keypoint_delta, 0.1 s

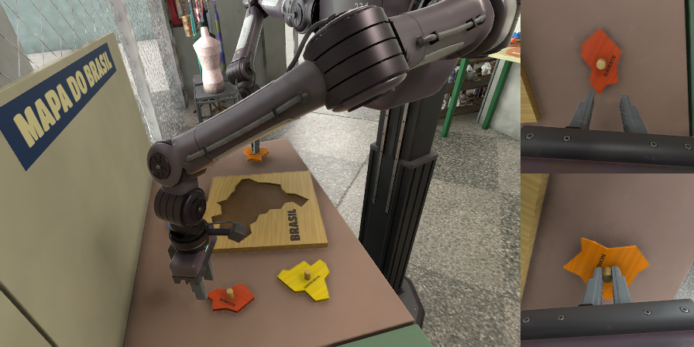R -62 509 968, 0 100 0, -49 0 87, 12. L -156 498 375, 0 100 0, -16 0 -99, 36. Base. Camera 1382, -5 54 84, 100 9 0

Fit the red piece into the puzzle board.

R497475475497501513502501488 L521500502500501500500501500 B500500500
